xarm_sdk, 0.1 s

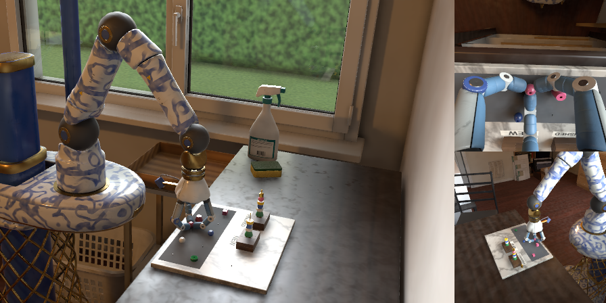R 441 -63 12, 0 0 -100, 43 90 0, 12, tips 0 -15 131, 12 7 132, -11 6 132. Base. Camera 912 -1183 731, -30 88 -38, 94 35 6
arm.set_servo_cartesian([440.6, -62.8, 11.6, -179.9, 0.0, 154.5])
arm.set_gripper_position(70)
arm.move_thumb(0.0, -14.6, 131.4)
arm.move_index(12.3, 6.9, 131.7)
arm.move_middle(-11.1, 6.3, 131.7)
base.move(0.0, 0.0, 0.0)

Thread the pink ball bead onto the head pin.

arm.set_servo_cartesian([446.4, -63.1, 28.3, -179.9, 0.0, 154.5])
arm.set_gripper_position(0)
arm.move_thumb(0.0, -11.8, 130.8)
arm.move_index(8.9, 5.3, 129.7)
arm.move_middle(-7.7, 4.8, 129.7)
base.move(0.1, 0.0, 0.0)
